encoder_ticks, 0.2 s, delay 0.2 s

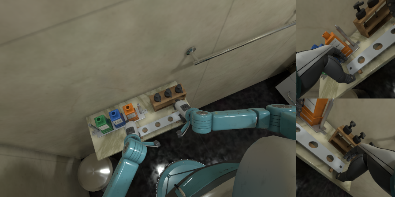R joints 28 27 -66 113 -4 -85 72, 394 -90 37, 2 0 -100, 100 -6 2, 57, tips 15 11 125, 21 83 125, 4 83 125. L joints 15 30 -46 115 0 -74 51, 408 142 38, 2 0 -100, -100 6 -2, 58, tips 15 -10 124, 21 -83 125, 4 -83 125. Torso joints 375. Base. Camera 192 111 859, 39 -11 -92, -44 -90 -7
2367,2354,1294,3331,2001,1084,2868,57,15,11,125,21,83,125,4,83,125,2221,2392,1522,3359,2046,1209,2625,58,15,-10,124,21,-83,125,4,-83,125,375,0,0,2048

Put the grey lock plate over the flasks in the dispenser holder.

2353,2350,1288,3296,1983,1121,2878,57,15,11,125,21,83,125,4,83,125,2210,2385,1517,3322,2029,1249,2631,58,15,-10,124,21,-83,125,4,-84,125,375,0,0,2048
